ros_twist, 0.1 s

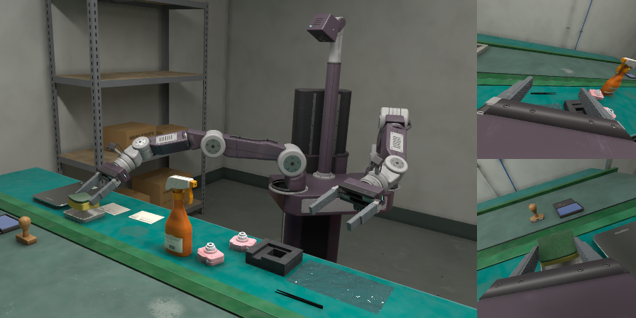R 110 -900 816, 51 -70 -50, -81 -59 0, 80. L 582 -244 918, 44 -84 -31, -89 -46 0, 110. Camera 1526 -677 1326, -95 19 -26, 19 98 4

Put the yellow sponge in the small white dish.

right_twist: {linear: {x: 0.000, y: 0.000, z: 0.000}, angular: {x: 0.00, y: 0.00, z: 0.00}}
right_gripper: {position: 0.079}
left_twist: {linear: {x: 0.000, y: 0.000, z: 0.000}, angular: {x: 0.00, y: 0.00, z: 0.00}}
left_gripper: {position: 0.110}
